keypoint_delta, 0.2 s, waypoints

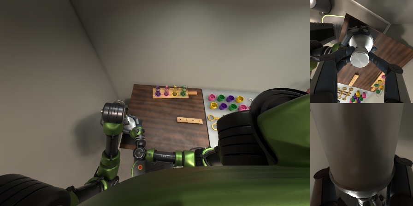R -195 706 278, -73 0 68, -68 0 -73, 54, tips 0 -37 145, 12 40 146, -12 29 146. L -174 627 257, 1 100 0, -26 0 97, 28, tips 0 22 144, 12 -23 146, -12 -24 146. Base. Head -15 60. Camera 885, 0 87 50, 100 0 0

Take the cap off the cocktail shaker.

R501502500491500490509500509t500504500i500492500m500504501 L501462500503499486495499514t500462477i500532486m500535484 B500500500
